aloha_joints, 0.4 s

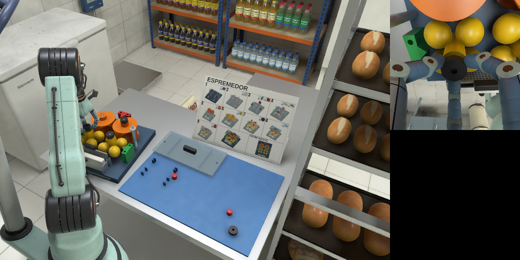R joints -45 26 97 -9 48 168, 348 367 148, 2 2 -100, -45 -89 -3, 27, tips 0 -23 146, 19 10 146, -18 9 146. Torso joints 221. Base. Camera -308 -531 1022, 65 37 -66, 50 -87 1
[-0.791, 0.458, 1.698, -0.164, 0.842, 2.933, 0.19, 0.000, -0.023, 0.146, 0.019, 0.010, 0.146, -0.018, 0.009, 0.146, 0.221, 0.000, 0.000, 0.000]

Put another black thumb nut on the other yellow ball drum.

[-0.791, 0.460, 1.698, -0.164, 0.840, 2.928, 0.24, 0.000, -0.026, 0.146, 0.022, 0.011, 0.146, -0.021, 0.010, 0.146, 0.221, 0.000, 0.000, 0.000]
